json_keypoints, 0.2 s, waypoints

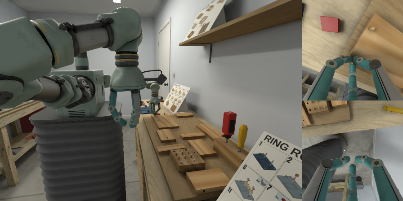R 251 -418 315, 0 0 -100, -59 -81 0, 16, tips 0 -16 147, 14 8 146, -14 8 146. L 472 409 66, 0 0 -100, 88 -47 0, 5, tips 0 9 146, 10 -5 147, -9 -5 147. Base. Camera 251 -808 462, 15 96 -22, 99 -16 -1
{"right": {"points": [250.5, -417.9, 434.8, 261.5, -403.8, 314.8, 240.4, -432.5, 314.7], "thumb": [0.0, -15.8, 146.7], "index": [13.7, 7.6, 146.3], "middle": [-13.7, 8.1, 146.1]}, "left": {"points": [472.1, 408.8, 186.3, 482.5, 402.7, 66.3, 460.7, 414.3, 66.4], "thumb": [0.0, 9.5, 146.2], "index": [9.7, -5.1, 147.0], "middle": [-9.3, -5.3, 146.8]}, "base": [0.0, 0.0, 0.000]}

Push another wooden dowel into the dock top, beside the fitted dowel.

{"right": {"points": [250.5, -418.2, 434.8, 261.6, -403.9, 314.8, 240.4, -432.9, 314.8], "thumb": [0.0, -15.8, 146.4], "index": [14.1, 7.5, 146.2], "middle": [-14.0, 8.4, 146.2]}, "left": {"points": [472.6, 406.8, 186.5, 480.9, 401.9, 66.5, 463.2, 411.3, 66.5], "thumb": [0.0, 9.1, 145.6], "index": [6.1, -3.7, 145.5], "middle": [-7.0, -3.5, 145.6]}, "base": [0.0, 0.1, 0.000]}
